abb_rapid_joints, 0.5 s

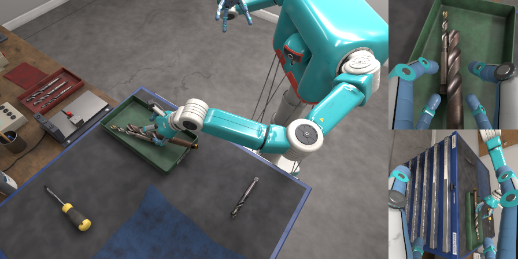R joints 49 32 -6 126 96 -88 63, 352 -78 212, 2 88 -47, 94 14 31, 126, tips 0 -73 123, 72 0 123, 0 72 123, -72 0 123. L joints 69 53 -54 68 -95 53 -51, 691 279 65, 59 -36 -72, 7 -87 49, 54, tips 0 34 123, 34 0 123, 0 -33 123, -33 0 123. Torso joints 601. Camera 624 779 773, -8 -56 -82, -99 14 0
T_ROB_R: MoveAbsJ [49.0,31.8,-5.5,125.6,96.5,-87.5,63.0], vmax, fine, tool0;
T_ROB_R: g_MoveTo 126.1;
T_ROB_R: Set_thumb [0.0,-72.5,123.2];
T_ROB_R: Set_index [72.4,0.0,123.3];
T_ROB_R: Set_middle [0.0,72.4,123.3];
T_ROB_R: Set_ring [-72.4,0.0,123.3];
T_ROB_L: MoveAbsJ [69.4,53.0,-54.3,67.9,-94.8,53.2,-50.6], vmax, fine, tool0;
T_ROB_L: g_MoveTo 53.6;
T_ROB_L: Set_thumb [0.0,33.6,122.6];
T_ROB_L: Set_index [33.5,0.0,123.2];
T_ROB_L: Set_middle [0.0,-33.4,123.0];
T_ROB_L: Set_ring [-33.3,0.0,123.2];
Set_torso [600.9];

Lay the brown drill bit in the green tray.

T_ROB_L: MoveAbsJ [68.2,52.7,-54.6,68.1,-95.4,51.8,-50.5], vmax, fine, tool0;
T_ROB_L: g_MoveTo 53.7;
T_ROB_L: Set_thumb [0.0,33.5,122.6];
T_ROB_L: Set_index [33.4,0.0,123.3];
T_ROB_L: Set_middle [0.0,-33.2,123.0];
T_ROB_L: Set_ring [-33.1,0.0,123.2];
